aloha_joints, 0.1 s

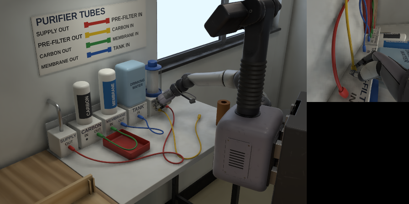R joints 94 75 69 67 -36 -42 -116, 566 -439 41, 55 -22 -81, 37 93 0, 2, tips 14 29 104, 13 50 104, 6 38 52, -8 37 46. Torso joints 745. Base. Camera -151 869 767, 45 -79 -42, -87 -49 -1
[1.642, 1.305, 1.200, 1.172, -0.630, -0.731, -2.020, 0.03, 0.014, 0.029, 0.104, 0.013, 0.050, 0.104, 0.006, 0.038, 0.052, -0.008, 0.037, 0.046, 0.745, 0.000, 0.000, 0.000]

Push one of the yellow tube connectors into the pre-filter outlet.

[1.618, 1.252, 1.212, 1.081, -0.590, -0.751, -2.056, 0.00, 0.017, 0.059, 0.089, 0.019, 0.023, 0.089, 0.006, 0.038, 0.052, -0.008, 0.036, 0.047, 0.745, 0.000, 0.000, 0.000]
